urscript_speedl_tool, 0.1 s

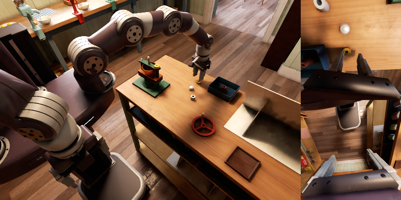R -190 428 159, 0 100 0, 66 0 75, 94. L 233 647 745, 0 100 0, -52 0 85, 41. Base. Camera 693, -5 75 66, 100 7 0

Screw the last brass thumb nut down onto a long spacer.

speedl(in_tool([0.003, 0.003, -0.001, 0.00, 0.00, 0.00]), a=5) # right
rq_move(0) # right
speedl(in_tool([0.001, 0.003, 0.001, 0.00, 0.00, 0.00]), a=5) # left
rq_move(145) # left
set_base([-0.005, -0.003, 0.00])
